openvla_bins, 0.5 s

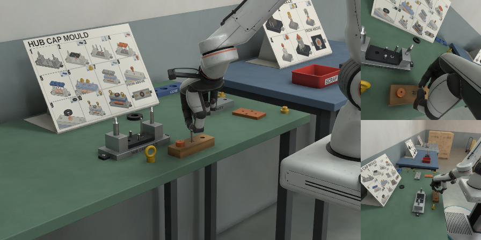R 35 30 1656, 0 94 35, -27 -34 90, 0, tips 24 53 154, 26 77 156, 9 62 104, -14 57 92, -30 55 83. Base. Camera 608, -1 -95 -32

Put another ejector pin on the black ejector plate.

128 110 122 128 128 128 0 128 129 128 128 126 128 128 129 123 128 129 123 129 129 125 128 128 128
